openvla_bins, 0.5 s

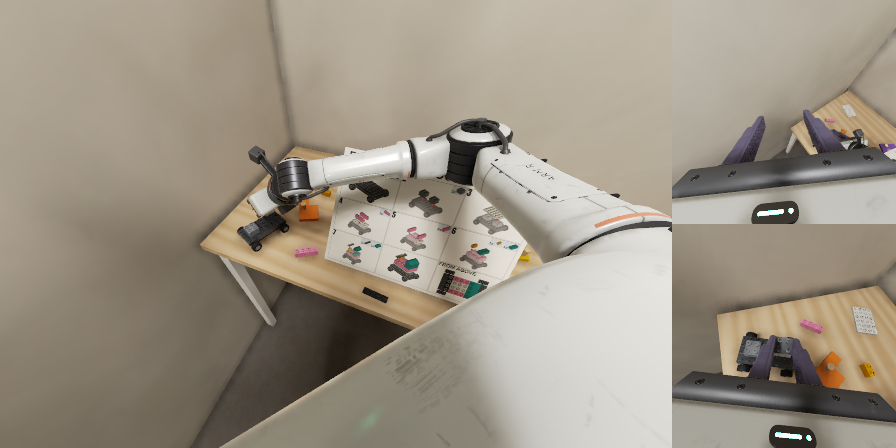R -197 -52 633, -47 11 87, 71 -53 46, 30. L -364 -115 164, -38 -5 93, 77 -58 28, 72. Base. Head -27 49. Camera 541, 0 -66 -75

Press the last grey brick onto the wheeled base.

128 134 135 128 127 128 0 128 128 128 128 128 128 143 128 128 128 128 128
